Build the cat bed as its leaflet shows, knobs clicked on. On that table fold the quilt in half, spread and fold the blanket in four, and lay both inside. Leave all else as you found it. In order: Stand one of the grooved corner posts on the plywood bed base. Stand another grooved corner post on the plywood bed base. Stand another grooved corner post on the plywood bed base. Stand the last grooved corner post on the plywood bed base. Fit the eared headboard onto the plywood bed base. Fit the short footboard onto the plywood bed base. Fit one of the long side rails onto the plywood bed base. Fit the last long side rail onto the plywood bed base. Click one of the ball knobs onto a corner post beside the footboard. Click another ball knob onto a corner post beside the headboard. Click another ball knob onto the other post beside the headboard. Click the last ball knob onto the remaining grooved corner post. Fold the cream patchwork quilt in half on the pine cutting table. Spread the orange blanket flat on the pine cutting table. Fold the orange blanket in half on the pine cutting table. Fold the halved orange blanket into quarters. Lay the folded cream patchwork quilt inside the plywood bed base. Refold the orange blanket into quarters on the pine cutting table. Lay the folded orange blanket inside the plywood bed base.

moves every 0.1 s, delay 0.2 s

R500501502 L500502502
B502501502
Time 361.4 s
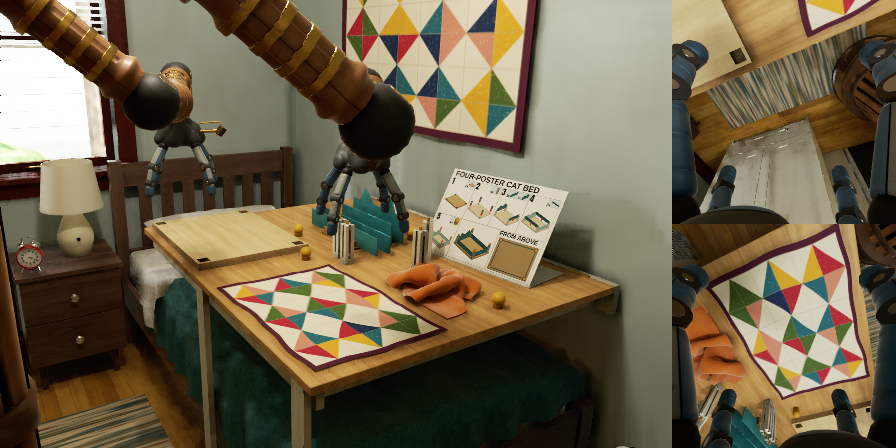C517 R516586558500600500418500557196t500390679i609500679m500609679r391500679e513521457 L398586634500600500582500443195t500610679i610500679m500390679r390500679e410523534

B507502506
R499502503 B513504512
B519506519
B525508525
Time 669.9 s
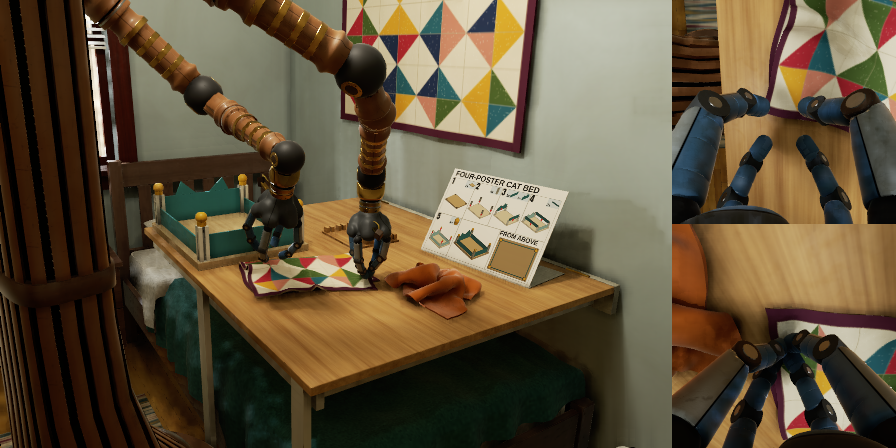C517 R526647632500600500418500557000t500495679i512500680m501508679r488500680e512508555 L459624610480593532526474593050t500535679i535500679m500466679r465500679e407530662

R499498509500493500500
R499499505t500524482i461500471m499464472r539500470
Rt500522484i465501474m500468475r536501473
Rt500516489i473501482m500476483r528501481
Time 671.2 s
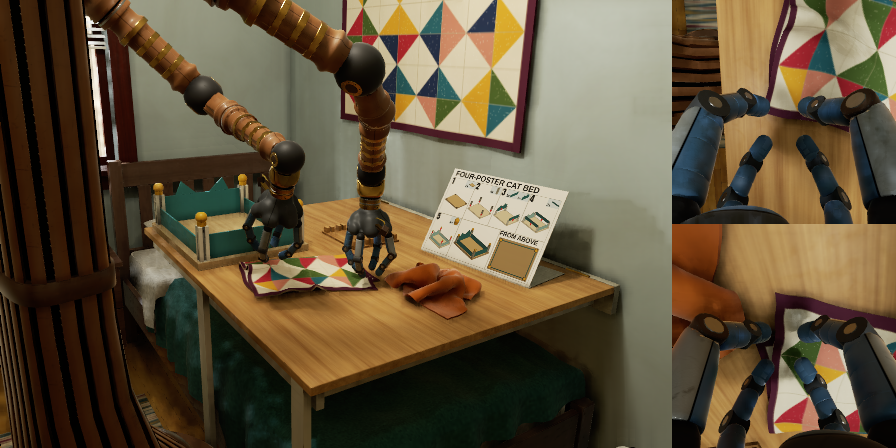C517 R526647635499600500412500547059t500460679i540502679m500539679r459502679e512507558 L459624610480593532526474593050t500535679i535500679m500466679r465500679e407530662

R497501489500503500500i500499500r500499500e502499492
R497500490500503500500
R498501490500503499500m500499500r501499500
R497501490500503500500i499500500r501500500
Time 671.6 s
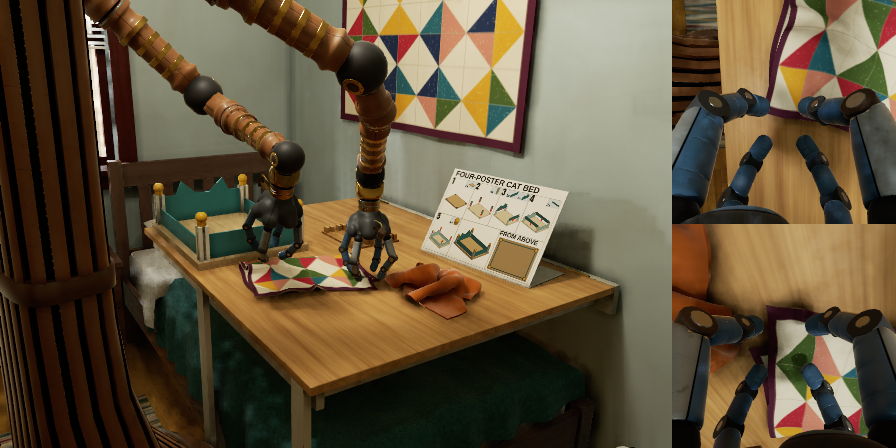C517 R525647630500600500414500551068t500456679i544501679m500544679r456501679e513506554 L459624610480593532526474593050t500535679i535500679m500466679r465500679e407530662

R496501490500503500500t500501500
R497501490500503500500r501500500
R497501490500503500500
R497501490500503500500
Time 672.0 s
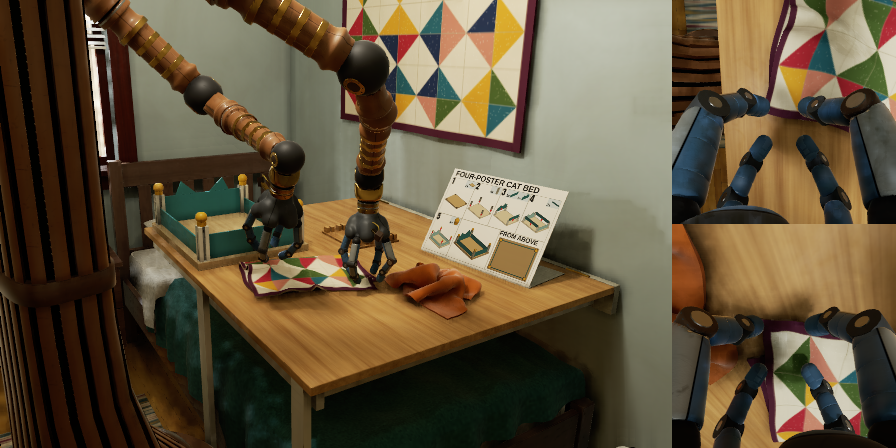C517 R524647626500600500417500555067t500457679i543501679m500543679r457500679e513507550 L459624610480593532526474593050t500535679i535500679m500466679r465500679e407530662

R497501490500503500500e498505487
R497501490500503500500e496508484
R496501490500503499500e496507486
R497501491500503499500
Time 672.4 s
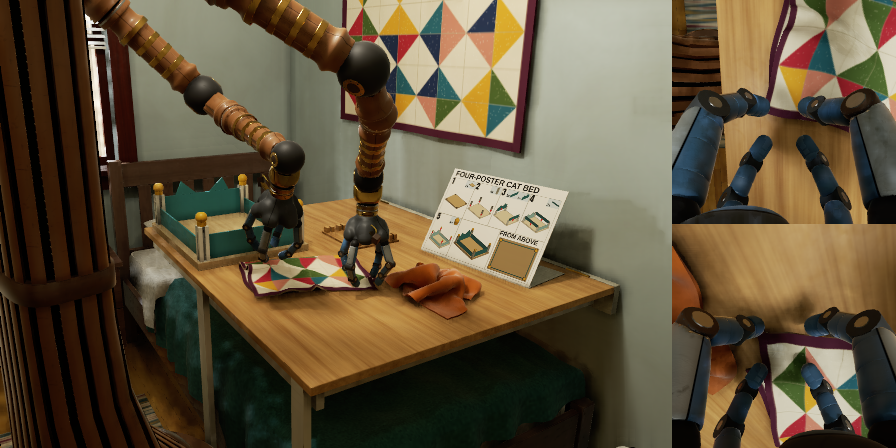C517 R523648621500600500420500559067t500457679i543501679m500543679r457500679e512509543 L459624610480593532526474593050t500535679i535500679m500466679r465500679e407530662

R497501493500503500500
R498501495
R498500496500501500500
hold
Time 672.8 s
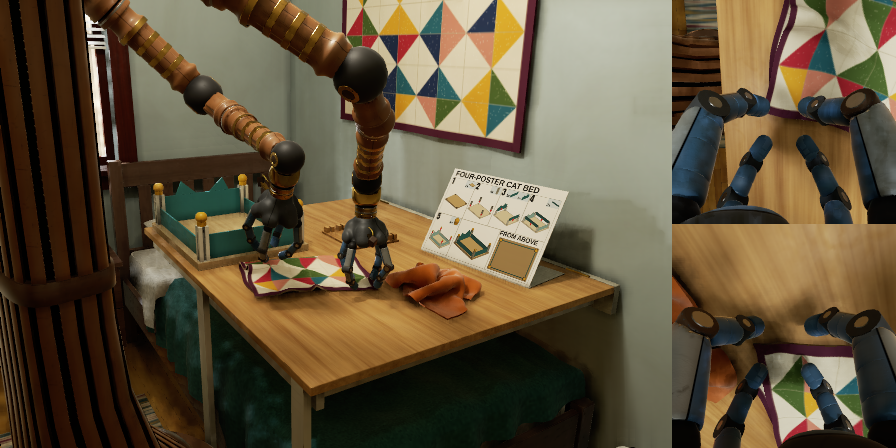C517 R522648618500600500422500563066t500457679i543501679m500543679r457500679e511510540 L459624609480593532526474593050t500535679i535500679m500466679r465500679e407530662

R499500499
hold
hold
R498510500
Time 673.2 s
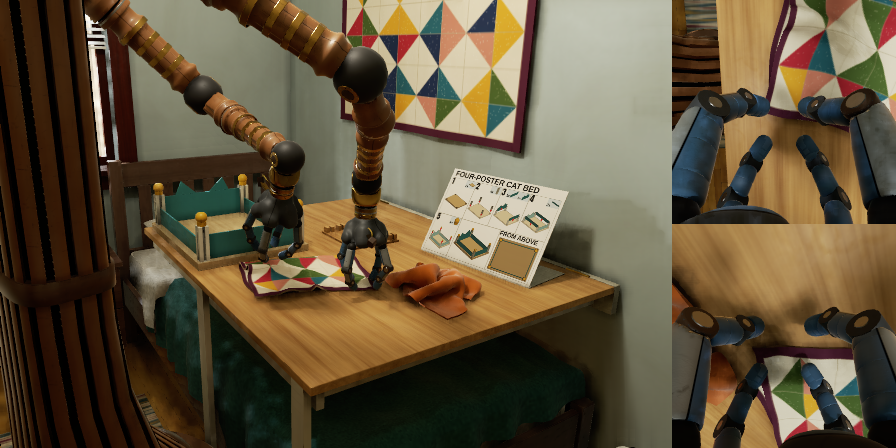C517 R522648617500600500423500563066t500457679i543501679m500543679r457500679e511510539 L459624610480593532526474593050t500535679i535500679m500466679r465500679e407530662

R498517500
R497512500
R498504500
hold
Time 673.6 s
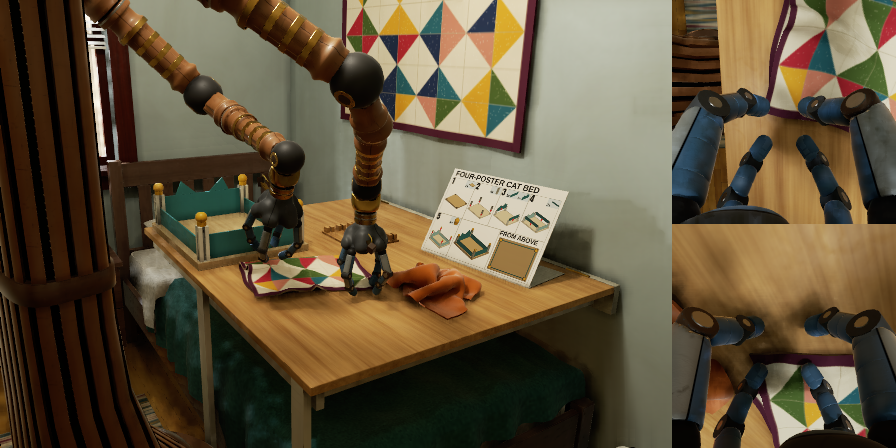C517 R522653617500600500422500563066t500457679i543501679m500543679r457500679e509513541 L459624610480593532526474593050t500535679i535500679m500466679r465500679e407530662

hold
R499501500
R499503500
R499504500
R499503500
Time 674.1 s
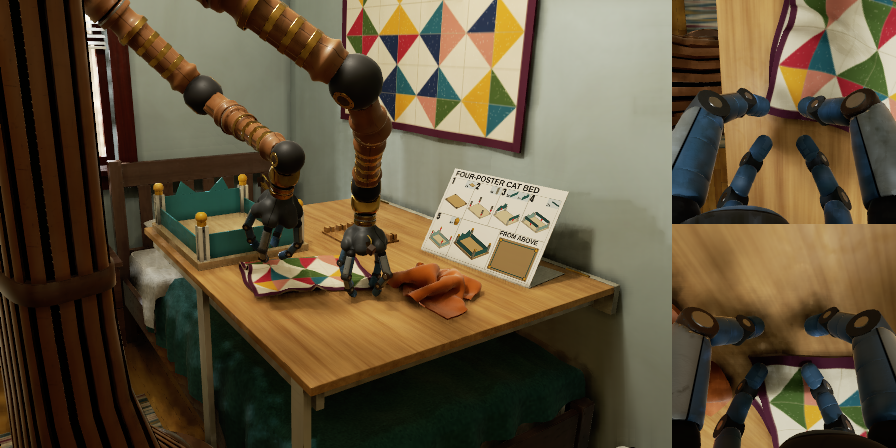C517 R522653617500600500422500563066t500457679i543501679m500543679r457500679e509513541 L459624609480593532526474593050t500535679i535500679m500466679r465500679e407530662

R498502500
R498502500499500500500m499499500
hold
Rr499499500
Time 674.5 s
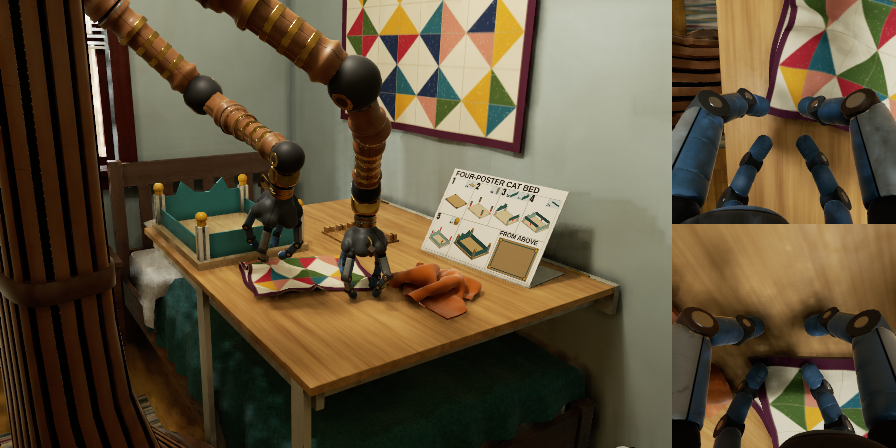C517 R522654617500600500422500563066t500457679i543501679m501543679r458500679e509514541 L459624609480593532526474593050t500535679i535500679m500466679r465500679e407530662

Rt500502500i496499499m499497500r502500500
Rt500504500i494499499m500495500r504500500
R498502501t500504500
Rt500504500i496500500m500495500r504500500
R498502501t500504500i496500500m500495500r504500500
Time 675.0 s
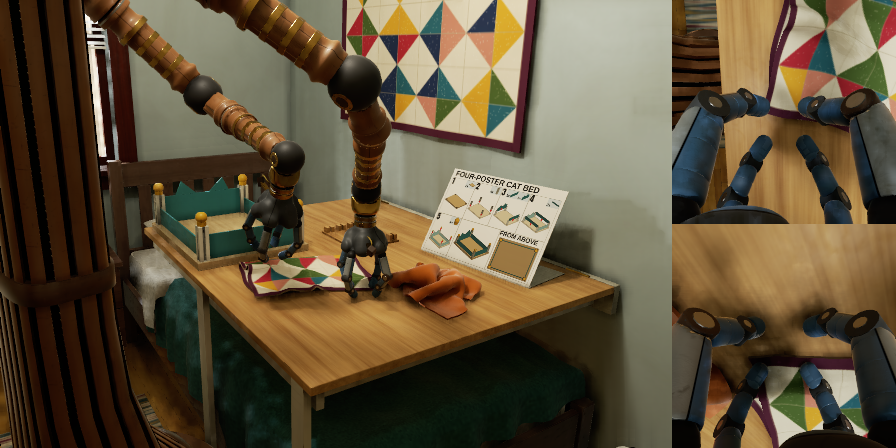C517 R522654617500600500422500563060t500460679i539500678m500540679r460500678e509514542 L459624610480593532526474593050t500535679i535500679m500466679r465500679e407530662

R498502501t500504500i496500500
R498502501t500504500i496500500m499496500r503500500
R498502501t500504500i496500500m499496500r503500500
R498502501t500504500i496500500m499496500r503500501
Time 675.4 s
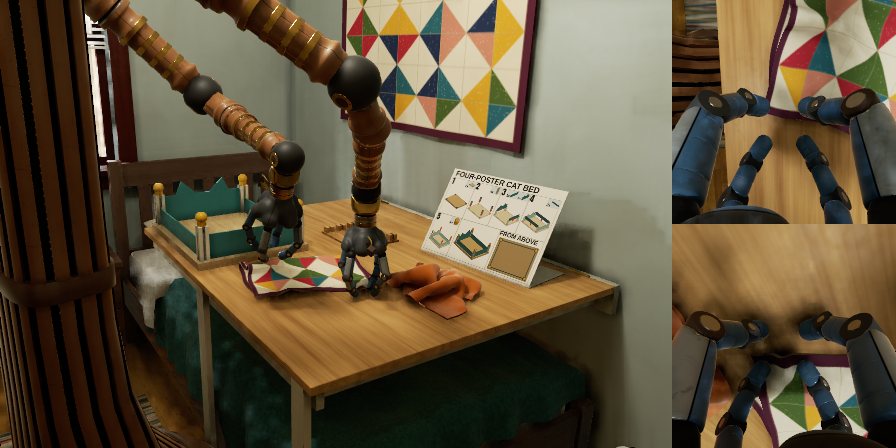C517 R522654618500600500422500563051t500465679i535500678m501535679r464500678e509514542 L459624610480593532526474593050t500535679i535500679m500466679r465500679e407530662

R498502502t500504500i496500500m499496500r503500501
Rt500504500i496500500m499496500r503501500
R498502501t500504500i496500500m499496500r504501500
R498502501t500504500i496500500m500496500
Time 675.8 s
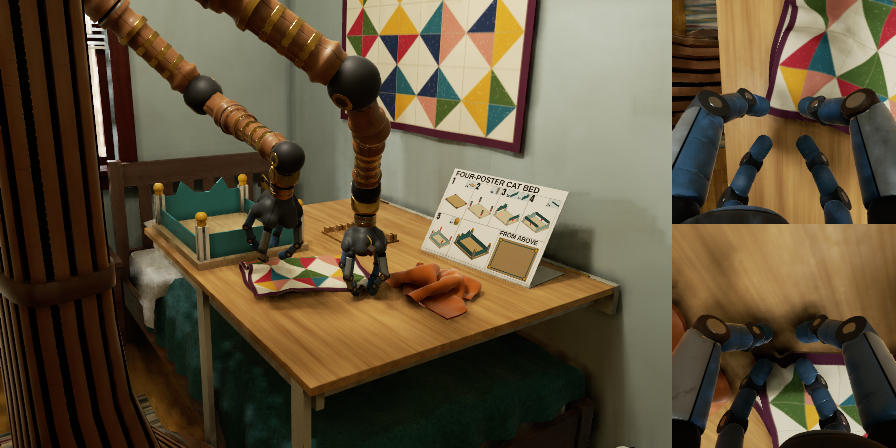C517 R522654619500600500422500563041t500470679i530500679m501531678r468499678e508514543 L459624609480593532526474593050t500535679i535500679m500466679r465500679e407530662

R498502501t500504500i496500500m500496500r503501501
R498502501t500504500i496500500m500496501r503501501
Rt500504500i495500500m499496501r503501501
Rt500504500i495500500m499496500r504501500
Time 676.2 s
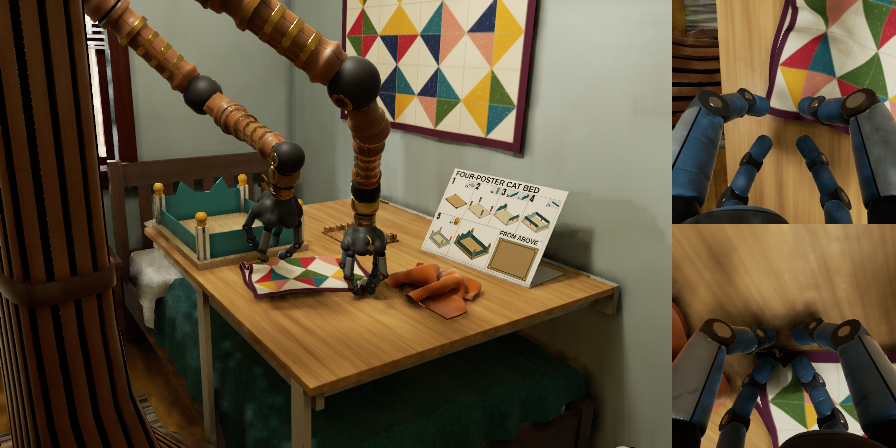C517 R522654619500600500422500563032t500475679i526500679m501527678r472499678e508514544 L459624610480593532526474593050t500535679i535500679m500466679r465500679e407530662

Rt500504500i495500500m499495500r504501500
Rt500504500i495500500m499495500r504500500
Rt500504500i495500500m499495500r504500500
R499502499t500504500i495500500m499495500r504500500
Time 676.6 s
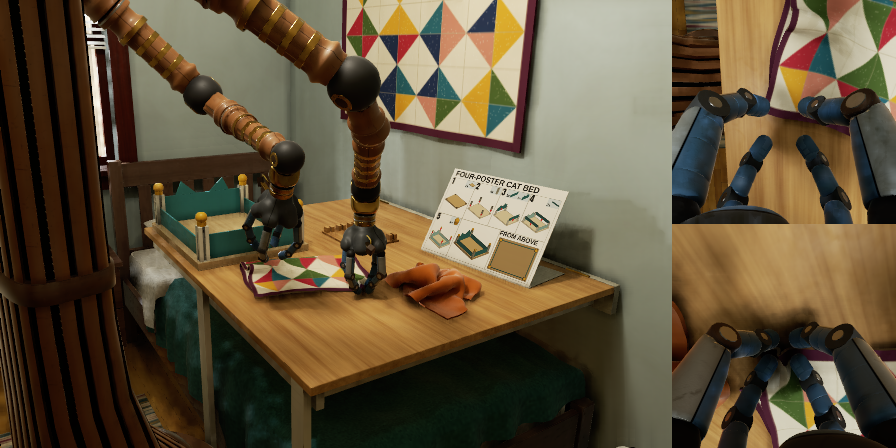C517 R522654620500600500422500563022t500480679i520500679m501522679r477500678e508514544 L459624610480593532526474593050t500535679i535500679m500466679r465500679e407530662

Rt500504500i495500500m500495500r504500500
Rt500505500i494500500m500494500r504500500
Rt500505500i494500500m499494500r505500500
Rt500505500i494500499m499496499r505501500
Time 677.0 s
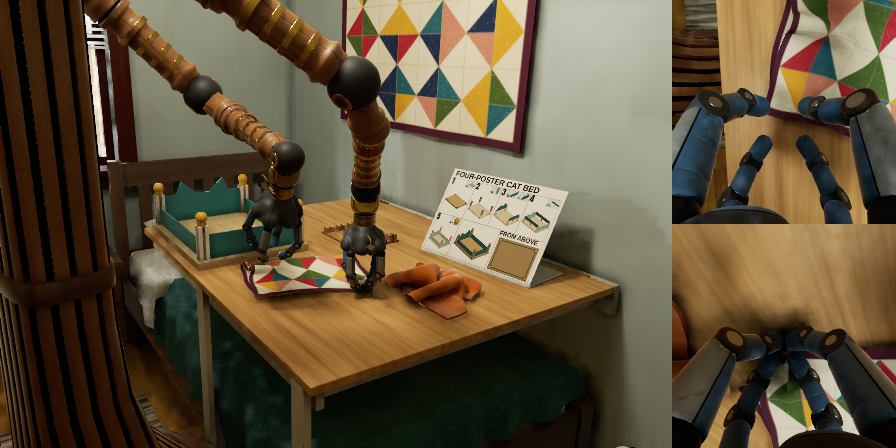C517 R522654620500600500422500563014t500485679i515500679m501518679r480500679e508514544 L459624610480593532526474593050t500535679i535500679m500466679r465500679e407530662

Rt500505500i493500500m499499499r506501500
R499503499t500506500i491500501r502501499
R499500500499499500500t500506499i490500499
R498497503499497500500t500508500
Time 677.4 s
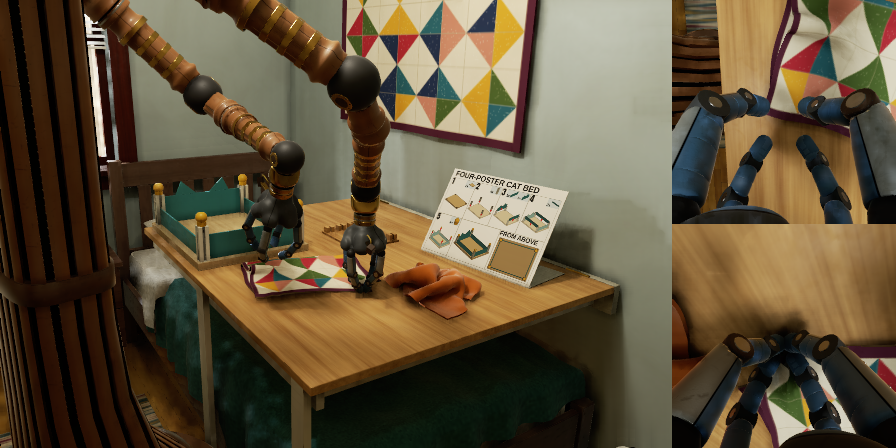C517 R522653620500600500422500563007t500489680i512500681m501516680r482500680e508514544 L459624610480593532526474593050t500535679i535500679m500466679r465500679e407530662

R499492506500494499500t500511495i484499492m499488494r512500494
R499488509500492499500t500519487i468498482m499474485r526500486
R500489514500489500500t500527479i454497469m499463474r536500476
R500493518500486500500t500528479i453497467m499463473r534502475
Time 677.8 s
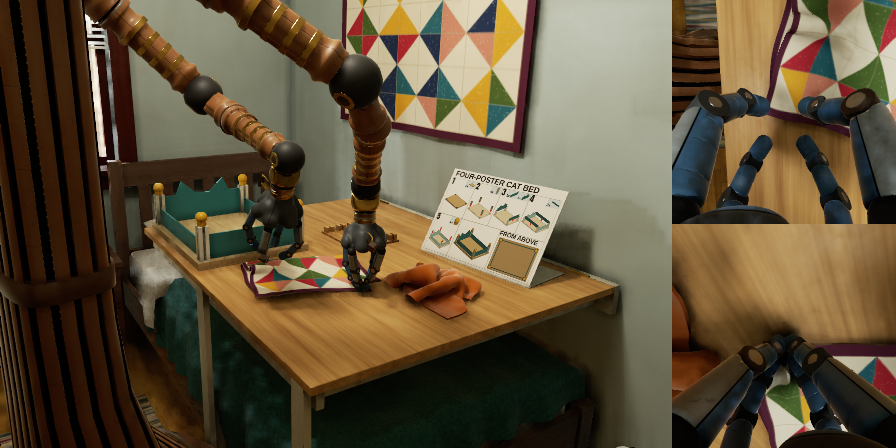C517 R522651621501600500418501558003t500493682i510504683m501516680r486499678e510511545 L459624610480593532526474593050t500535679i535500679m500466679r465500679e407530662

R500497520499484500500e502493524
R500501520500484500500t500527480e501495525
R500506516500488500500
R500509511500492500500
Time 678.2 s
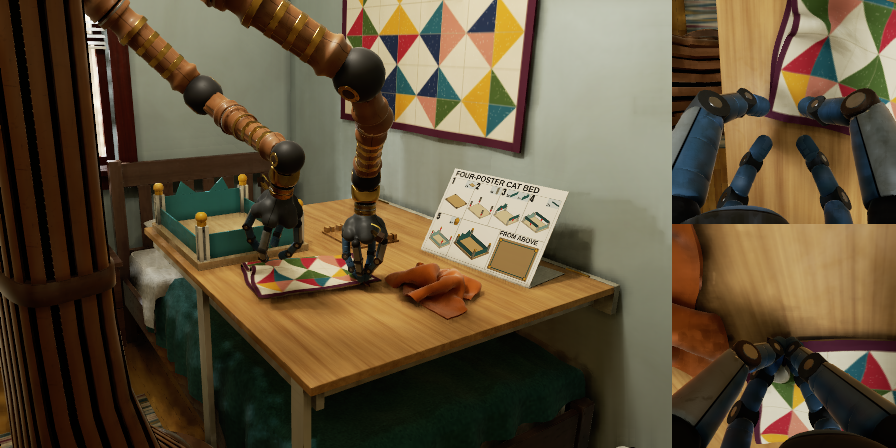C517 R523648630500600499408500538002t500493680i508503683m500514679r488498677e511509554 L459624609480593532526474593050t500535679i535500679m500466679r465500679e407530662

R499508506500495500500i455497468
R499506503500497499500
R498504501
hold
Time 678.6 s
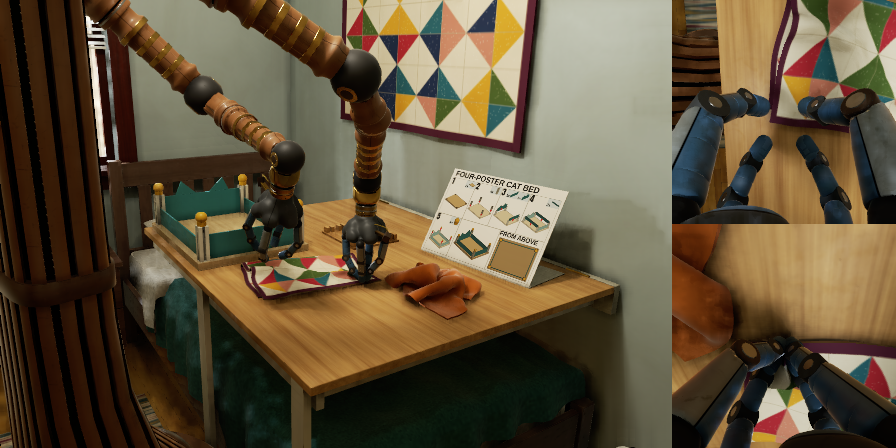C517 R523651634500600499404500528002t500493680i507503683m500514679r488497677e509511559 L459624610480593532526474593050t500535679i535500679m500466679r465500679e407530662

R498501500501500500500
hold
hold
R499499500t500526482i457497470m500465475r532503477
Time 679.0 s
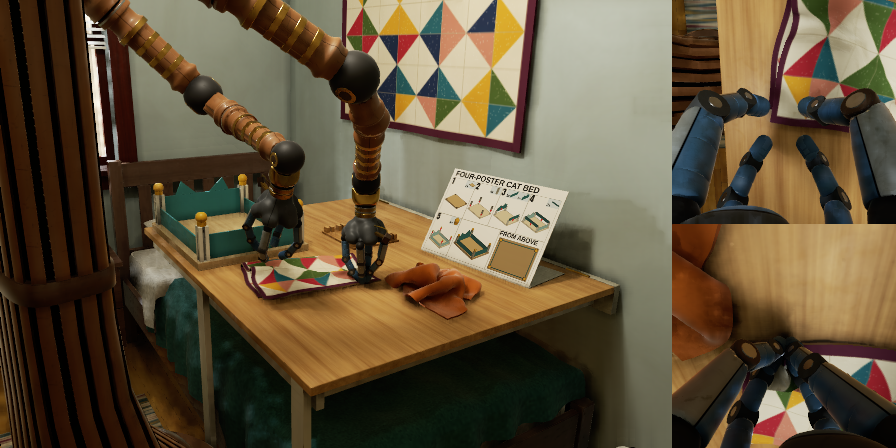C517 R523652634500600499404501527002t500493680i507503683m500514679r488497677e509512559 L459624609480593532526474593050t500535679i535500679m500466679r465500679e407530662

R499498500t500510491i476497484m500482486r516503488
R499497500t500483498i508497496m500514499r484503500
R499497500t500466500i538497496m500529500r467503501
R499498500t500467501i540498498m500529501r465504502
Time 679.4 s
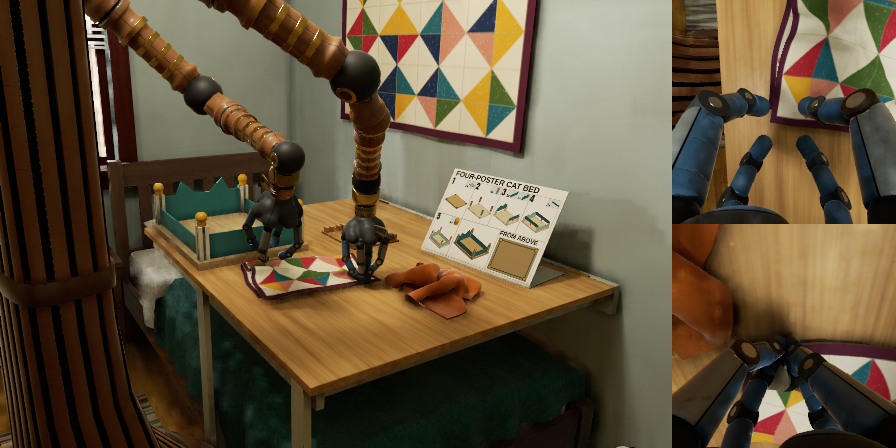C517 R523652634500600500404500527003t500491679i508503683m500514678r487497677e509511559 L459624610480593532526474593050t500535679i535500679m500466679r465500679e407530662

Rt500479500i528499499m500525502r474501502
Rt500489500i515500500m500512501r489500502
Rt500494500r496500501
Rr500500501
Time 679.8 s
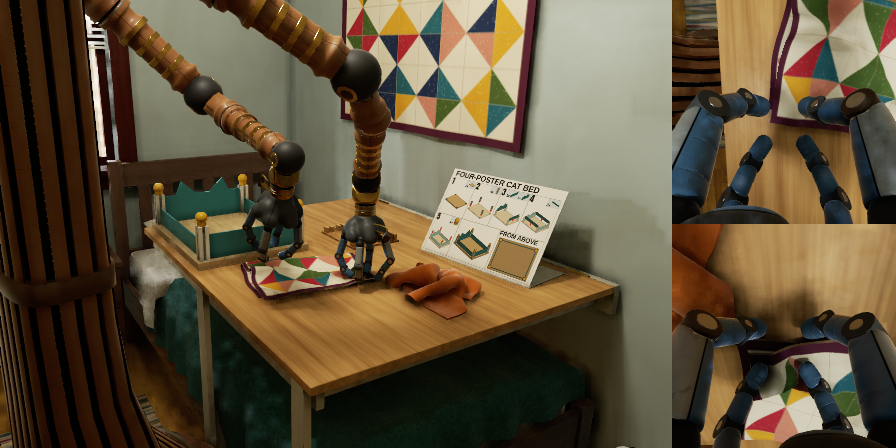C517 R523651634500600500404500527068t500457679i542500679m500544678r453500678e510511558 L459624610480593532526474593050t500535679i535500679m500466679r465500679e407530662

Rr501500500
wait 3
R500497499
R501493499
R503489498
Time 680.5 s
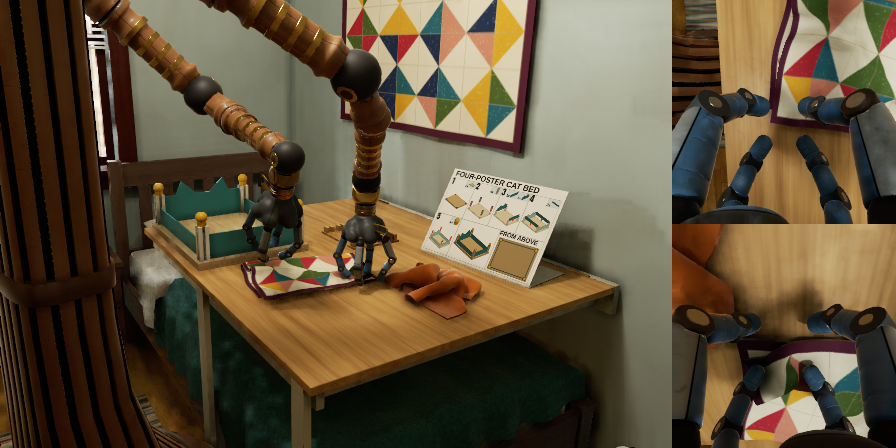C517 R523651634500600500404500527075t500453679i547500679m500547679r452500679e510510558 L459624610480593532526474593050t500535679i535500679m500466679r465500679e407530662

R504486497
R505484497
R503485498
R503488498
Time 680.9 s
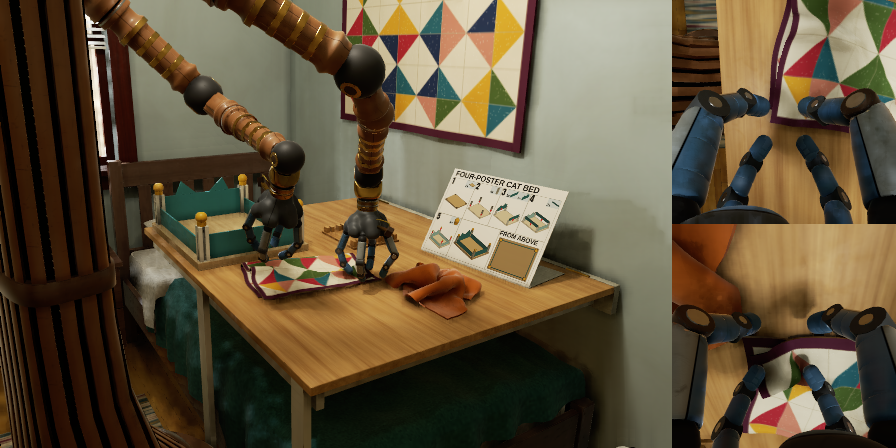C517 R525646633501600500404501527075t500453679i547500679m500547679r452500679e512508556 L459624610480593532526474593050t500535679i535500679m500466679r465500679e407530662

R502492498
R500496499
hold
hold
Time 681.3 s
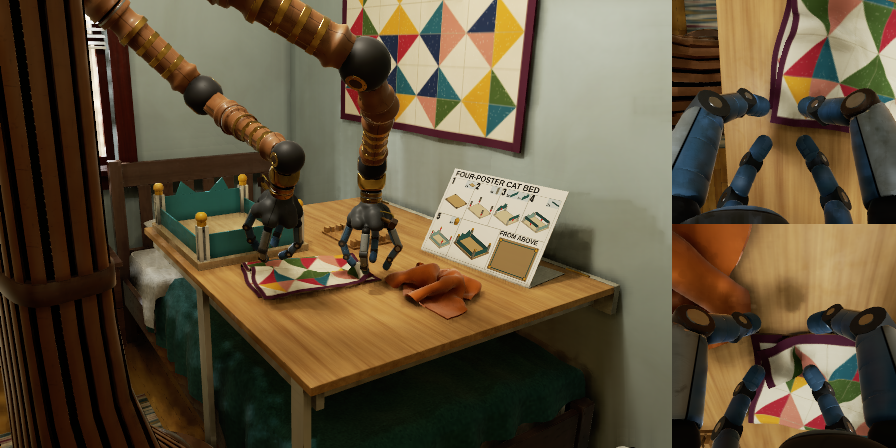C517 R527641632500600500404501527075t500453679i547500679m500547679r452500679e514504553 L459624610480593532526474593050t500535679i535500679m500466679r465500679e407530662

R498501500t500499500i501500500m500502500r499500500 L500503500498501498500t500502500i502500500m500497500r498500500
R497502500 L501507500496502497500t500508500i508500500m500492500r492500500
R496504500500501500500t500499500i501500500m500501500 L502510500494504496500t500513500i513500500m500487500r487500500
R495505500e499500505 L503513500491505495500t500511500i512500500m500488500r488500500
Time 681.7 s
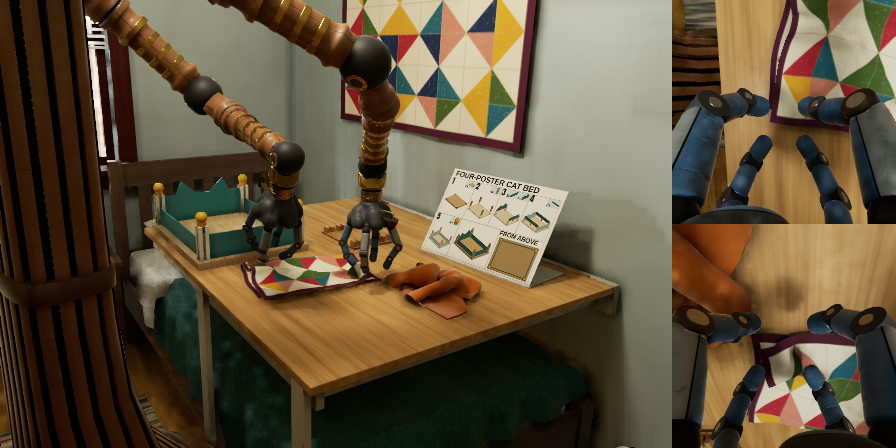C517 R527641632500600500404500527076t500452679i548500679m500548679r452500679e514505553 L460625609482594530527475593052t500536679i536500679m500464679r464500679e406531664

R494505500500502500500 L504517500489506494500
R495506501 L505519500488507494500
R495507500500502500500 L506520500487507493500
R496507499500502500500 L506520500487507493500
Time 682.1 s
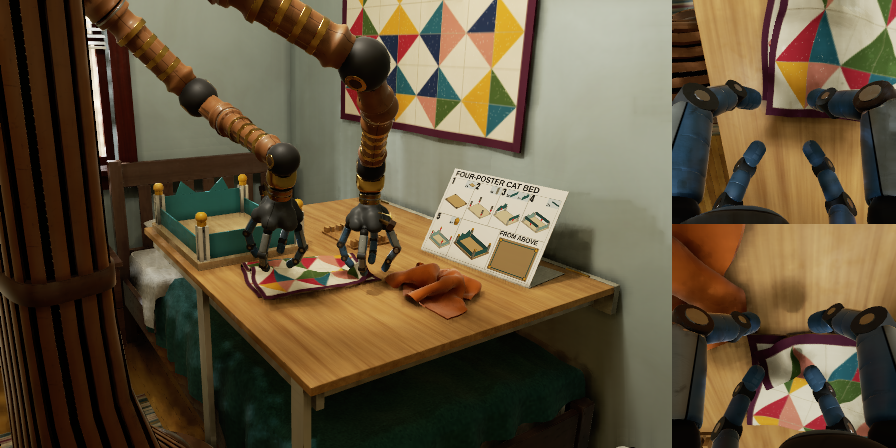C517 R525643632500600500404500529078t500451679i548500679m500549679r452500679e513506554 L462632609490598518533486593077t500548679i548500679m500452679r452500679e400533669

R496508499 L504522500490506494500
R496510500500501500500 L502525501494503496500
R497511500 L500526500497501498500
R498510500 L499523500
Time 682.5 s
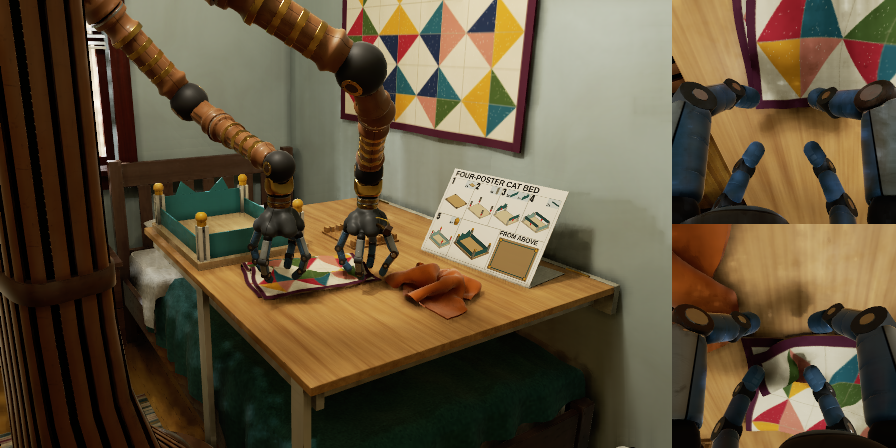C517 R524646632500600500405500531078t500451679i548500679m500549679r451500679e511509555 L465641608499600502542499591078t500548679i549500679m500451679r451500679e393537673

R499508500 L499517500
R499506500 L499512499e503500498
R498503500 L498507500e502499500
Le501498502
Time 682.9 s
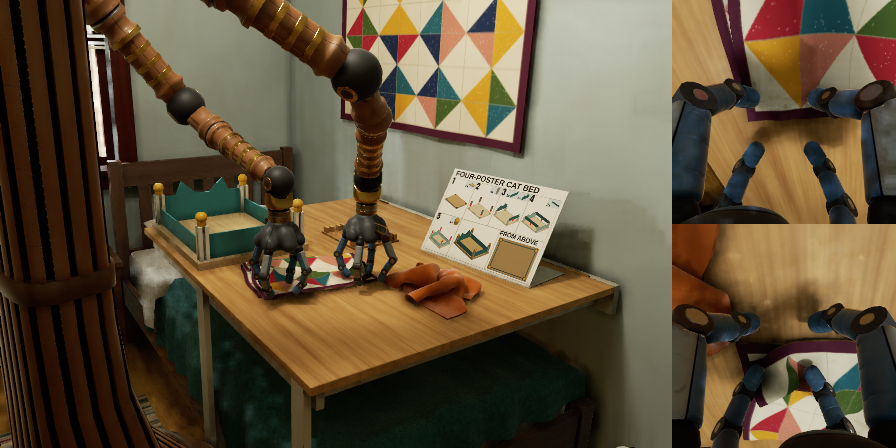C517 R524651632499600500405500532078t500451679i548500679m500549679r451500679e510511556 L466650608500600500542500591078t500548679i549500679m500451679r451500679e393539669

hold
hold
R499502500 L499503500
R499505500 L499505500
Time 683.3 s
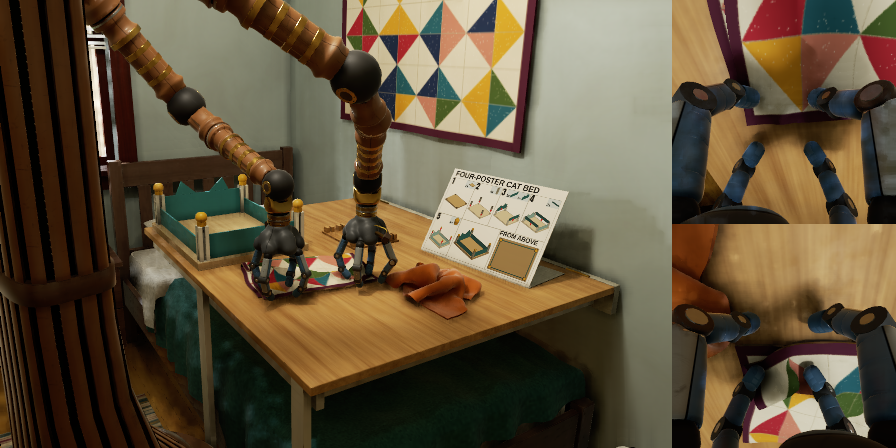C517 R524651632500600500405500532078t500451679i548500679m500549679r451500679e510511556 L465651608500600500542500591078t500548679i549500679m500451679r451500679e393539670

R498506500 L499506500
R499506500 L499505500
L499504499
hold
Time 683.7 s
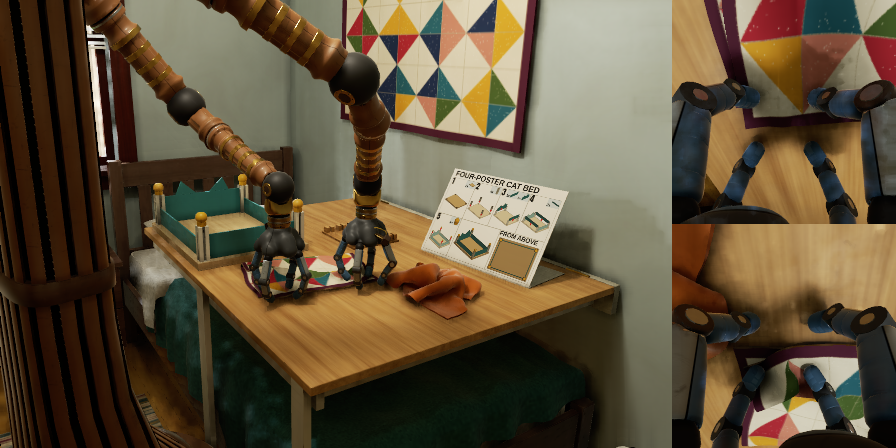C517 R523653632499600500405500532078t500451679i548500679m500549679r451500679e509513557 L466653608500600500542500591078t500548679i549500679m500451679r451500679e393539669

Rr499500500 L499502500t500501500
hold
Rt500503500i497500500m500498500r503500500 Lt500497500i497499500m500503500r503500500
R497502499t500505500i495500500m500495500r504500500 L499502501t500495500i495500500m500505500r505500500
R496502500t500505500i495500500r504500500 L500502502499501499500r505500500
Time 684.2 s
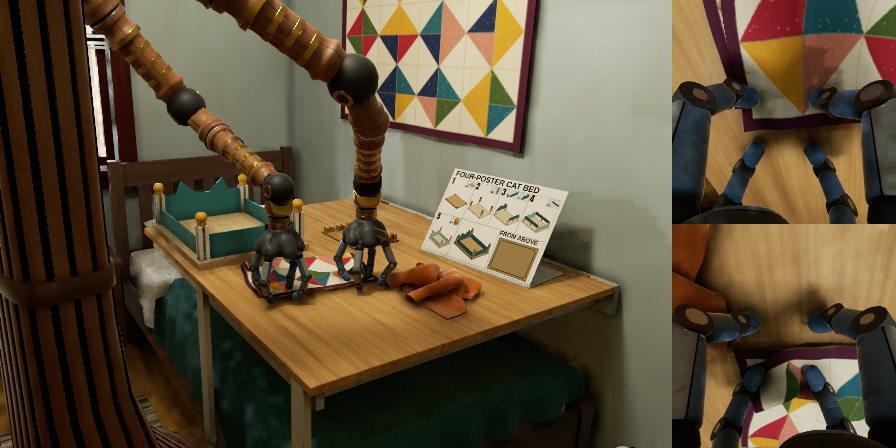C517 R524653632499600500405499532078t500452679i548500679m500549679r452500679e508513557 L466653608500600501542499591078t500548679i549500679m500451679r451500679e394539668

R496501500t500505500i495500500m500495500r505500500 Lt500495500i495500500m500505500r505500500
R496501500t500505500i495500500m500495500 L500502501t500495500i495500500m500505500r505500500
R497502499t500505500i495500500m500495500r504501500 L500502502t500495500i495500500m500505500r505500500
R497502499t500505500i495500500m500495500r504501500 L500502502t500495500i495501500m500505500r505500500
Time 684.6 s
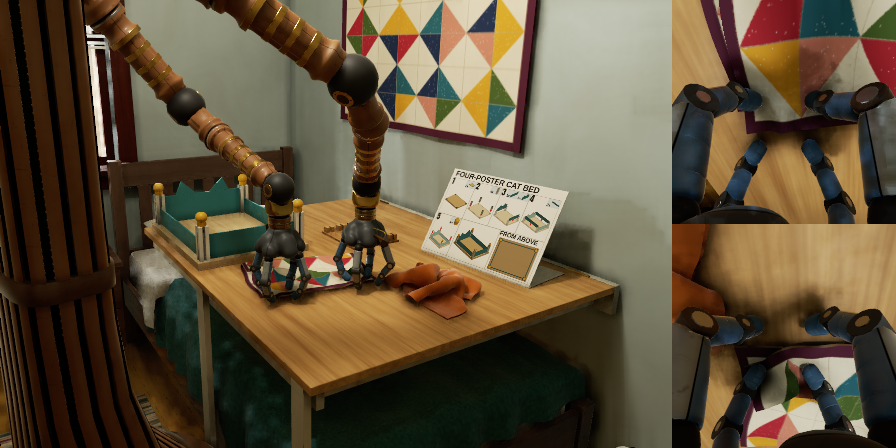C517 R523653633499600500405499532067t500458679i542500679m500544679r456499679e508513557 L466653609500600500542500591067t500543679i544500679m500457679r457500679e393539669

R496501500t500505500i495500500m500495500r504501500 L500502502t500495500i495501500m500505500r505500500
R496501500t500505500i495500500m500495500r504501500 L500502502t500495500i496501500m500505500r505500500
R496502499t500505500i494500500m500495500r504501501 L500502502t500494500i496501501m500505500r506500500
R496502499t500505500i494500500m500495500r504500501 Lt500494500i496501501m500505500r506500500
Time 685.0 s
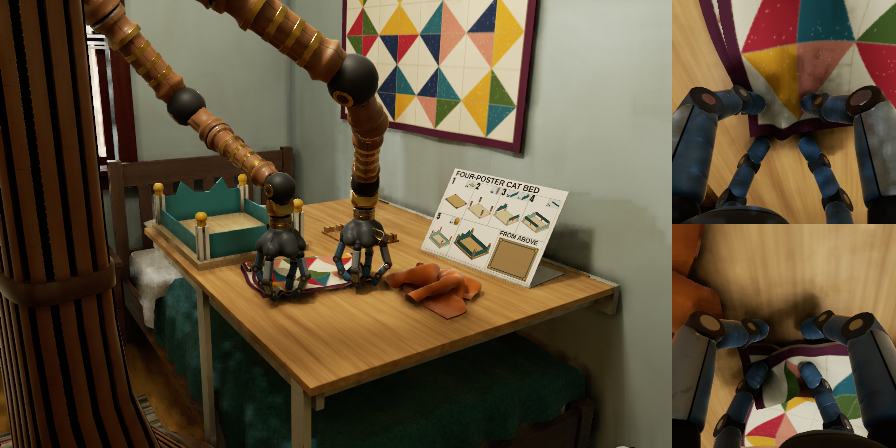C517 R522653633499600500405499532057t500464679i537500679m500540679r460499678e508513557 L467653610500600500542500591057t500539679i540499679m500462679r462500679e393539669

R496502500t500505500i494500500m500495500r505500500 L500502501t500494500i495501501m500505500r506500500
R496502500t500505500i494500500m500495500r506501500 L500502502t500493500i494501500m500506500r506500500
Rt500505500i494500500m500494500r506501500e501497505 L500502502t500493500i494501500m500506500r506500500
R496502499t500505500i494500500m500494500r505501500 L500502502t500493499i494501500m500506500r506500500
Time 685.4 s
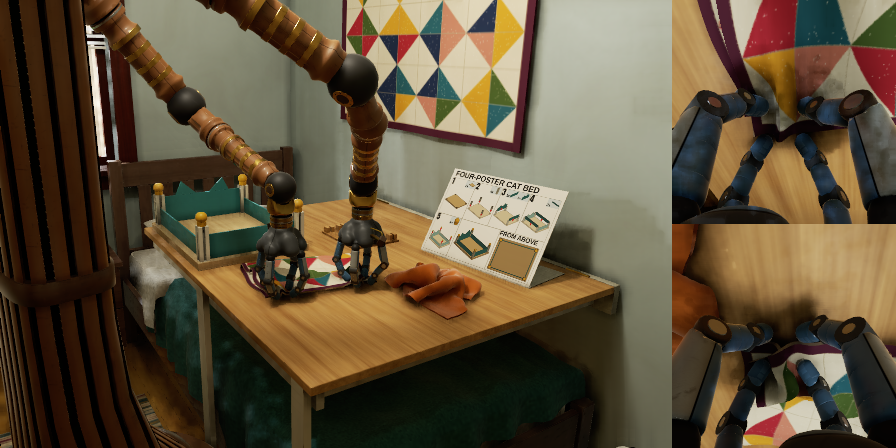C517 R520653633500600500405500532045t500471679i530500679m500535679r465499679e508513557 L467653611500600500542500591045t500533680i534499679m500468679r470500679e394538669

R496502499t500505500i494500500m500494500r505501500 Lt500492499i494501500m500506500r506500500
R496502499t500505500i494500500m500494500r505501500 L500503501t500492499i494501500m500506500r506500500
R497502499t500505500i493500499m500494499r505501500 L500502502t500493499i494500499m500506499r507500499
R497502499t500506500i493500499m500493499r505501500 L500502502t500499498i494501499m500506499r507501499
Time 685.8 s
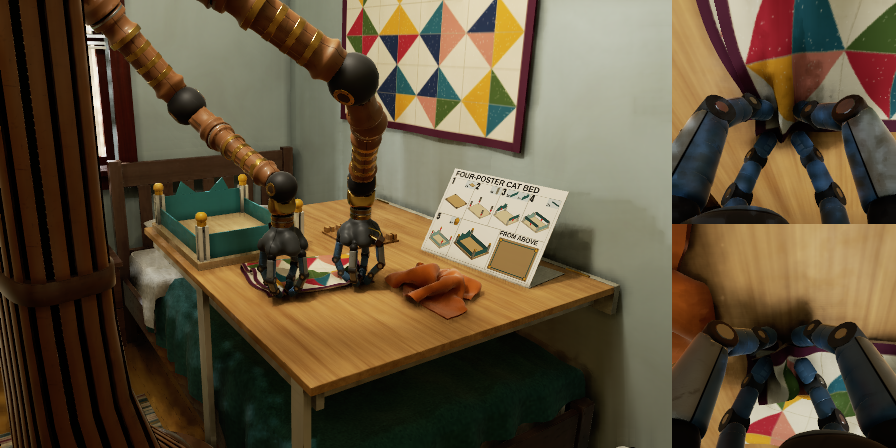C517 R519653633499600500405499532033t500477679i523500680m500530680r471499679e509513557 L468653612500600500542500591031t500526680i527500679m500475679r476500680e394538669

R497502499t500506500i493500499m500493499r506501500 L500503502t500501499i494501500m500506500r506501500
R497502499t500506499i493500499 L500502502i495501500m500505500r506501500
R497502500t500506499i493501499m501499499r506501499 L500502502i494501500m500506500r506500499
R497502500t500506500i492501499r507501499 L500502503i494501499m500507499r508500498
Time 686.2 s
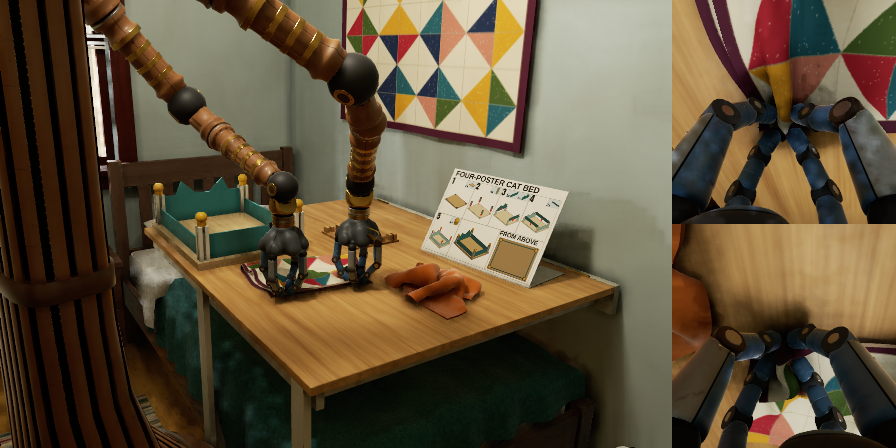C517 R518653633499600500405499532022t500484679i518499680m499526680r476499679e509513557 L468653613500600500543500590023t500524679i522499679m500481680r482500680e394538670

R497502499t500505500i492501498 Li498501499m500507499r508499498
Rt500506499i491501498r506501499 Lm500508498r503499498
Rt500506499i490501500r502501499 Lt500496498i492501496m500509495r510499495
Rt500506500i490500500 Lt500486493i478501488m500522486r524499486
